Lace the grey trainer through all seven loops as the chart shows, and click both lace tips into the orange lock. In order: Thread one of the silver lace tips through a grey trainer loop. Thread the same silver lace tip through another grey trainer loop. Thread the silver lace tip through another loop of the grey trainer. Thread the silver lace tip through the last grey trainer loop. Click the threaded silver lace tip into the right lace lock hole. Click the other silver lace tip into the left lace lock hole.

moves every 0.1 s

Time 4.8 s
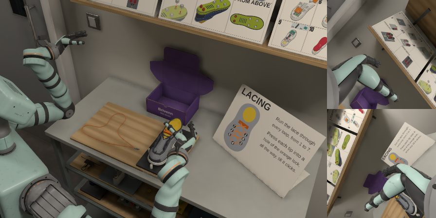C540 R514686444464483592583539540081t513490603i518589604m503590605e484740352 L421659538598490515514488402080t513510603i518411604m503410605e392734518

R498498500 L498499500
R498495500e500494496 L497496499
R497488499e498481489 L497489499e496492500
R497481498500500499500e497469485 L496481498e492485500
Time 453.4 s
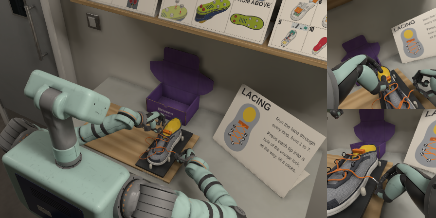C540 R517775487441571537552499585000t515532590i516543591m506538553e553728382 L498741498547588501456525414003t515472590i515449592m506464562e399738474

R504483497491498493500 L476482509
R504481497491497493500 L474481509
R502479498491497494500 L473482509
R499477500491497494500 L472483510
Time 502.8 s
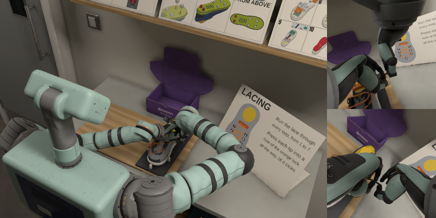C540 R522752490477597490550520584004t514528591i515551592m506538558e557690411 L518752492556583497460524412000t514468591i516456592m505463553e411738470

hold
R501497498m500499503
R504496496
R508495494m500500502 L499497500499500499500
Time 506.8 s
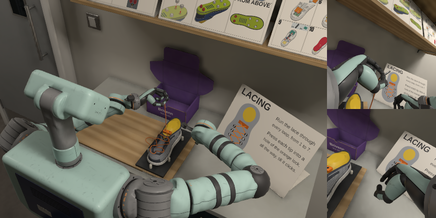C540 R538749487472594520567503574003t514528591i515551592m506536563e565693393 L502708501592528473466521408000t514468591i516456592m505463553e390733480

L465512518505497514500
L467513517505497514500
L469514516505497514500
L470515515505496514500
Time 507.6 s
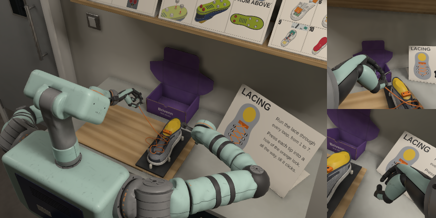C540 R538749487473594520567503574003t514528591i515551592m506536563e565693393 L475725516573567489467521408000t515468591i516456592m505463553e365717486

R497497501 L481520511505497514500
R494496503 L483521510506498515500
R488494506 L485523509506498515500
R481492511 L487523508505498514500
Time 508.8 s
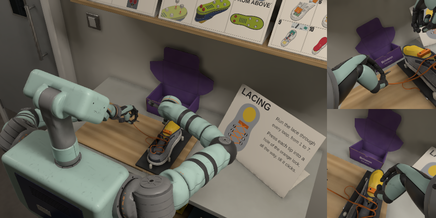C540 R503742509466593512560512579003t514528591i515551592m506536563e547693422 L469753520541591504458523412000t515468591i516456592m505463553e367719485

R486501509497493505500 L514502489500503498500
R486501509496493505500 L513502489500503498500
R485501511496492506500 L513501489500503497500
R485502511496492506500 L511500490500503497500
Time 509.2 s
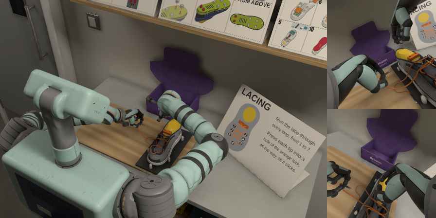C540 R496744514457590501549522585003t514528591i515551592m506536563e541694426 L475754516545590502455524414000t515468591i516456592m505463553e371723484

R491501505498495503500 L507499493
R497499500500498501500 L502499497
hold
hold
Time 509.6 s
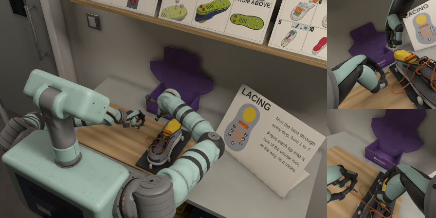C540 R495744515455590499545524586003t514528591i515551592m506536563e538695428 L476754515545589501454524414000t515468591i516456592m505463553e372724484

hold
hold
R500498499
hold
hold
R501499498
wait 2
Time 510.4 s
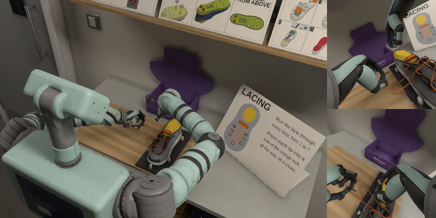C540 R495744515455590499545524586003t514528591i515551592m506536563e538695428 L476754515545589501454524414000t515468591i516456592m505463553e372724484

hold
R501501493503502495500t500501500i500497500 L503501498503501496500
R502504488506503489500t501502499i501498499m500500499 L505504497505502492500
R503504487507503488500t500502500i500498500m499500500 L505505497505502491500
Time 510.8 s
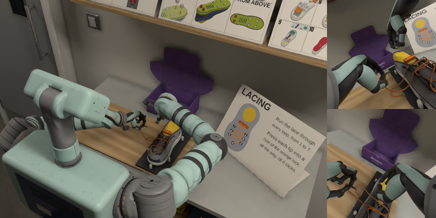C540 R496746512465594506550513586001t515529590i515549591m506536562e540695427 L478756515552585504455532417000t515468591i516456592m505463553e371726482

R502504487507502488500t500500499i500499500 L506505497506502491500
R502505487507502488500t500502499i500497499m500500499 L506505497506502491500
R502506487507503488500t500499500i500499500m501500500 L506505497505502491500
R502506488507503488500t500501499i500498499e500504499 L507505497505502491500
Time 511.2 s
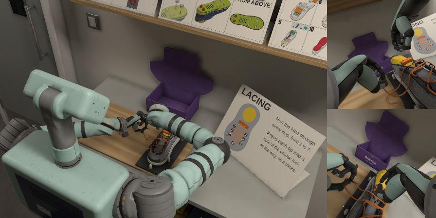C540 R497748508481597516554497584000t514530590i515548591m505536562e542697425 L481758514562578509457543420000t515468591i516456592m505463553e371733476

R501507487507502489500t500501501i500499501m500500501e500504499 L507505497506502492500
R501508487506502490500t500501500i500499500 L508505496505502493500
R502510489504502492500t501503499i501497499m499500499 L509505495504501494500
R501511492502501496500t500499500i500499500m499500500 L509503494
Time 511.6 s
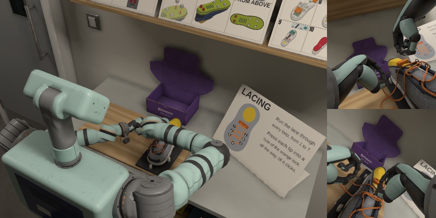C540 R499753503497597526554480582000t515532589i516546591m505536562e542700424 L485761513570570513460553425000t515468591i516456592m505463553e374740469

R500512496t500502499i500498499m500500499 L509502492e509505496
R499513499t500500501i500501501m500500501 L510500492500500499500
R498512500i500501501 L509499492
R498509500 L507499493
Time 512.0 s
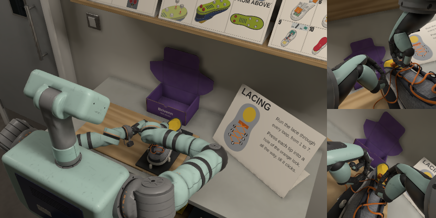C540 R498759503497597526555480581000t515532590i516546592m505536562e541703423 L489762510571569513461554425000t515468591i516456592m505463553e378743467

R498505500t500497500i499504500 L505499495
R499502500t500495500i499505500
L500498498
hold
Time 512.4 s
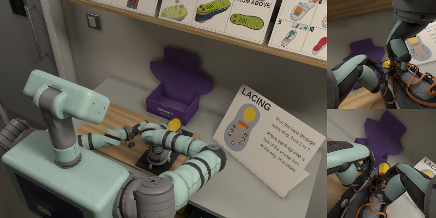C540 R498761503497597526554480581004t515527590i515551592m505536563e540704423 L490762509571569513461554425000t515468591i516456592m505463553e379743466

hold
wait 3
L501499499500501500500
L502499498500502500500
R499499499
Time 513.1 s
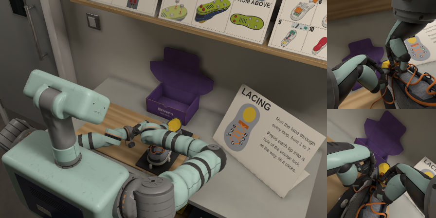C540 R498761503497597526555480581004t515527590i515551592m505536563e540704423 L491762509571569511459554426000t515468591i516456592m505463553e379743467

R499499500 L500498499
R499499500 L501498498
L503498496
L506497495
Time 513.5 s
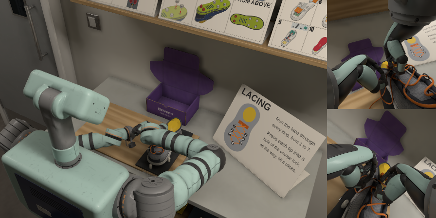C540 R497761503497597526555480581004t515527590i515551592m505536563e540705424 L492761508571569511459554426000t515468591i516456592m505463553e380743467

L507497494
Ri500501500 L506497494
L504497495
R499499499 L502498497
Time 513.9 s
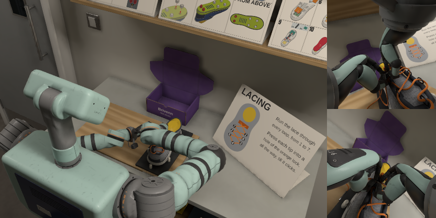C540 R497761503497597526555480581004t515527590i515551591m505536563e540705424 L494761506571569511459554426000t515468591i516456592m505463553e382744466

hold
hold
Rt500503500i500498500
Rt500505500i500495500
hold
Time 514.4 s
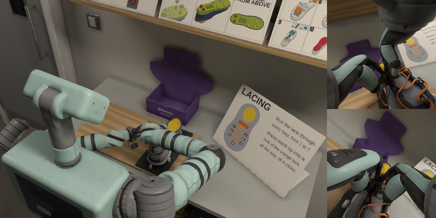C540 R497761504497597526555480581001t515529590i515550592m505536563e540705424 L494761506571569511459554426000t515468591i516456592m505463553e382744466

Rt500503500i501495500
Rt500503500i501495500
Ri501495499
Rt500499500i500499500
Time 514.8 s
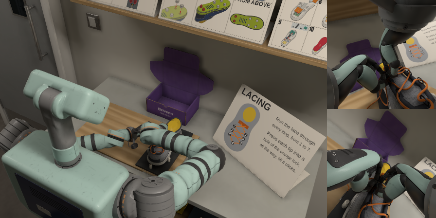C540 R497761504497597526555480581000t515532591i516545592m505536563e540705424 L494761506571569511459554426000t515468591i516456592m505463553e382744466

Rt500502498i500496498m500500499
Rt501505497i501494497m500500497
Rt501507497i501493496
Rt500505498i501495497m500500497
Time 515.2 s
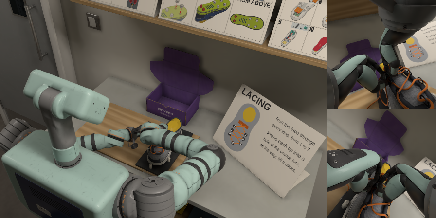C540 R497761504497597526555480581000t515533590i516544592m505536560e540705424 L494761506571569511459554426000t515468591i516456592m505463553e382744466

Ri501495497m500500497
Rt500506498i501494497
Rm500500497
hold
hold
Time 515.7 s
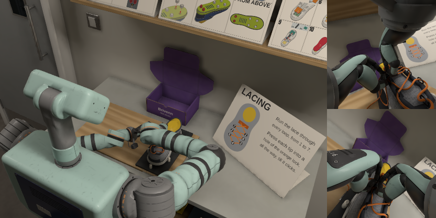C540 R497761504497597526555480581000t515533590i516544592m505536556e540705424 L494761506571569511459554426000t515468591i516456592m505463553e382744466

Rt501506497m500500498 Lt502492495i502507496
Lt500498499i500502499
Lt499501500i499499500
Rm500501498 Lt499502500
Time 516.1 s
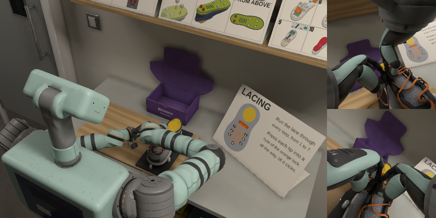C540 R497761504497597526555480581000t515533590i516544592m505536554e540705424 L494761506571569511460554426000t514468591i517456592m505463553e382744466

Lt500503500i499498500
Lt500504500i499497500
Lt500504500i498492500m500500502
Lt500502500m500500505
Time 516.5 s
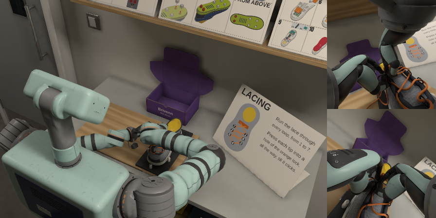C540 R497761504497597526555480581000t515533591i516544592m505537553e539705424 L494761506571569511459554426003t514472591i515450592m505463554e382744466

Li499496500m500501506
Lm500501506
R501498498 Li500501500m500500502
R503497496 Lm500500502
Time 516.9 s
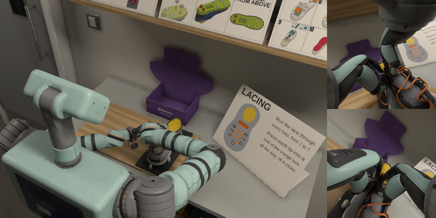C540 R498761503497597526555480581000t515533591i516544592m505537553e540705424 L494761506571569511459554426004t514473591i515448592m505464560e382744466

R506496494 L500497499501500500500m500500502
R508496493500499500500 L499494500503500499500m500500502
R509496493500498500500 L498490500504500498500t500499500
R510495493499497499500 L497488500505500497500m500499501
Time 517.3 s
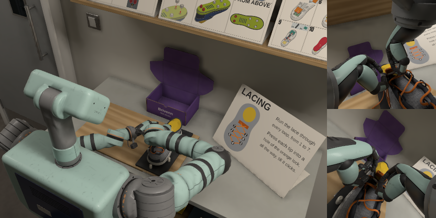C540 R501760501497597525553480583000t515533591i516544592m505537553e543704421 L494758507572567514460558428003t514472591i515448592m505464561e381744466

R508495494e507491497 L497489500505500497500
R504497497 L498493500
R501498499
hold
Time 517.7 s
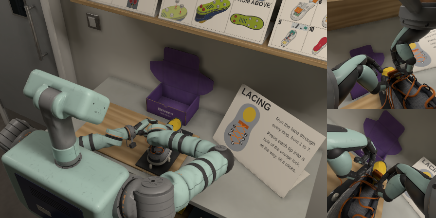C540 R503759500497597525552480583000t515533591i516544592m505537553e545701420 L493756507574565516462561431003t514472591i515448592m505464562e381745464

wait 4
L500498498
hold
hold
R504498497499499498500 L502497498
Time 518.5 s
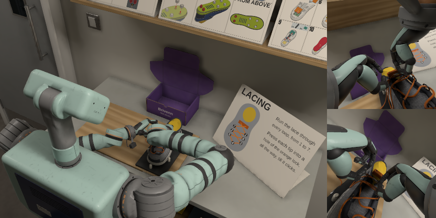C540 R503759500497597525552481583000t515533591i516544592m505537553e545701420 L493756507574565516462561430003t514472591i515448592m505464562e381745464

R508497494497498496500 L503495498
R509495494496498496500 L503494497
R510493495496498496500 L503493497
R514491494494498499500 L505492497
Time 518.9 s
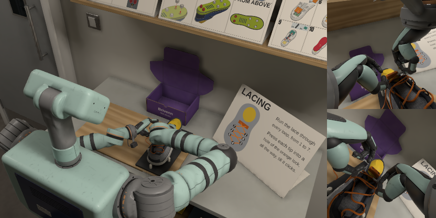C540 R507758498501598520548482586000t515533591i516544592m505537553e547698419 L494755506574565516462561430003t514472591i515448592m505464562e382745465

R518489492492499504500 L506492496
R519488492491501507500 L507493495500500501500e506496507
R519488493492501508500 L509493495499499503500
R518490494492501509500 L510493495497499504500
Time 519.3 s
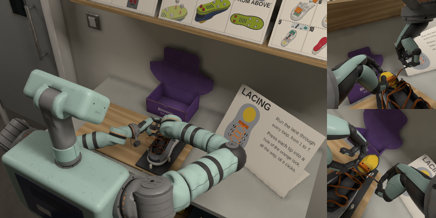C540 R515753495494600507549497587000t515533591i516544592m505537553e553692415 L498752505572567516461559430003t514472591i515448592m505464562e385743467

R517490494492501509500 L511493494497499505500
R516489494493501509500 L513491493496498507500
R516490494493501508500 L516490493495498508500
R514492494494501507500 L520489491494497511500
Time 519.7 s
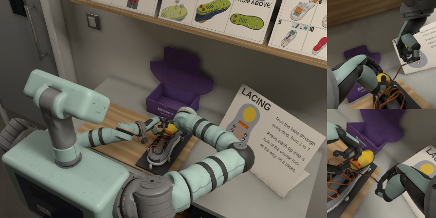C540 R523750492480598496549514586000t515533591i516544592m505537553e557687411 L504749502565575514457551425003t514472591i515448592m505464562e392741471

R510493496495502506500 L523488489492496514500
R505496497497501504500 L524488489491497514500e542486507
L522488490492497513500e541485505
Re500497501 L517490491494497512500e535486502
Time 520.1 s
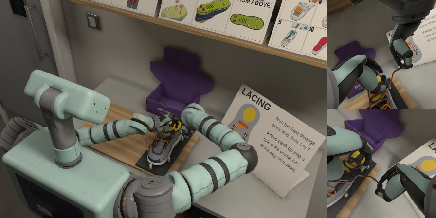C540 R525748491474596492549521584000t515533591i516544592m505537553e558686409 L514745498548588506453532417003t514472591i515448592m505463562e410735474

L512492493496498509500e525486503
L505495496498499504500e513490503
L500497498499500501500
R499498500
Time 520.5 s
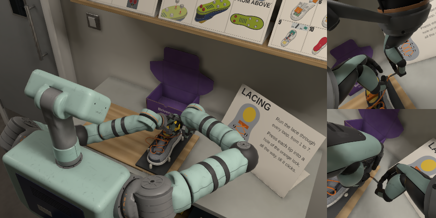C540 R525748491474596492549521584000t515533591i516544592m505537553e558685409 L517744496540591503452524416003t514472591i515448592m505463562e417732474

R499498500
hold
hold
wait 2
R498498499 L498499500
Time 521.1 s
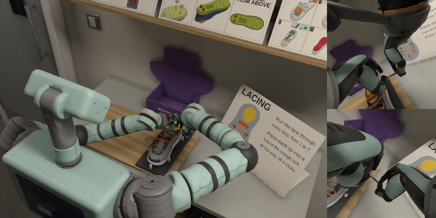C540 R525748491474596492549521584000t515533591i516544592m505537553e558685409 L517744496541591503452524416003t514472591i515448592m505463562e417732474

L498499501
R498499500
hold
hold
hold
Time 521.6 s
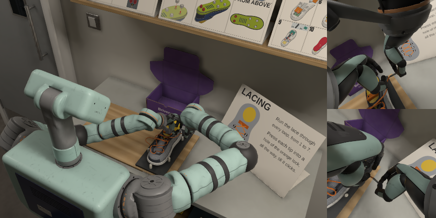C540 R525748491474596492549521584000t515533591i516544592m505537553e558685410 L517744497541591503452524416003t514472591i515448592m505463562e416732475

L502501498500500499500e501498503
L505504496499501498500e501495505
R499498499 L506506495499502498500e501493506
L507506495499502498500e502495504
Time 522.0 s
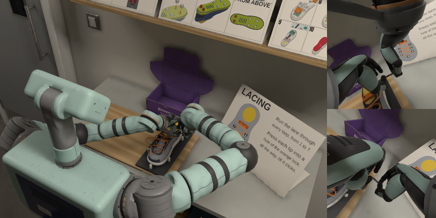C540 R525748491474596492549521584000t515533591i516544592m505537553e558685409 L519746495543590502452524416003t514472591i515448592m505463562e417730476

L506505495499502498500
L504504496499502498500
L502501497499501499500
hold
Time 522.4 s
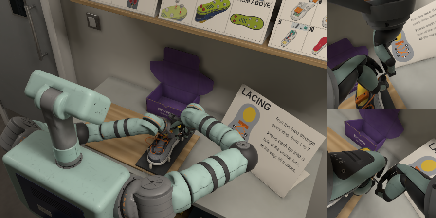C540 R525748491474596492549521584000t515533591i516544592m505537553e558685409 L522748494545590499450524417003t514472591i515448592m505463562e417730476

hold
Lt500498500i500504500
Lt501496500i501506500
Lt500496500
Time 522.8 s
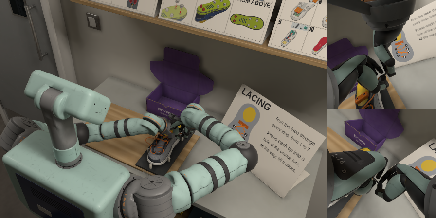C540 R525748491474596492549521584000t515533591i516544592m505537553e558685409 L522748494545590499450524417000t515469591i515452592m505463562e417730476

Lt500496500i501506499
Lt500497500
Lt500501499i500501499
Lt501498497i501503497m500500499
